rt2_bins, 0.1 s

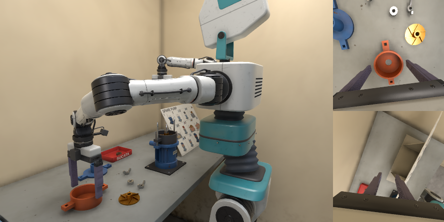R 566 -300 303, 0 0 -100, -97 -26 0, 50. L 433 419 53, 0 0 -100, -100 2 0, 128. Base. Camera -190 880 457, 51 -84 -16, -85 -52 1

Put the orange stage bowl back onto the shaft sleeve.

0 128 128 128 128 128 128 155 128 128 121 128 128 128 0 128 128 128
